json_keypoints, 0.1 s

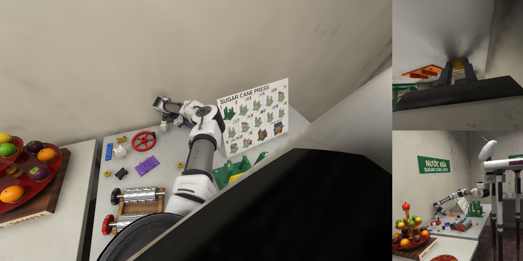R 754 -367 19, -29 -60 -74, 88 -48 4, 27. Base. Head -34 49. Camera 235 -44 660, 54 -37 -75, -57 -82 0
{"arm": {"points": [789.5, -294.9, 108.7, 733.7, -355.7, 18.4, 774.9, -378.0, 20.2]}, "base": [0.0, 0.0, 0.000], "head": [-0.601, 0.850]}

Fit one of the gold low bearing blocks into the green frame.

{"arm": {"points": [789.4, -294.9, 126.3, 745.5, -362.1, 36.4, 763.1, -371.6, 37.2]}, "base": [-0.1, 0.2, 0.000], "head": [-0.598, 0.849]}
